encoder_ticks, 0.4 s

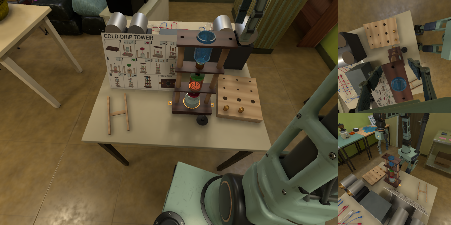R joints -10 11 2 79 0 89 -92, 477 92 448, 1 1 -100, -97 -23 -1, 85. Torso joints 315. Base. Camera -16 157 696, 49 16 -86, 32 -95 0
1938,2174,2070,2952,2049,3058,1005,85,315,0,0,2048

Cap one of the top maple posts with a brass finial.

2009,2181,2033,3064,2053,2946,921,44,316,0,0,2048
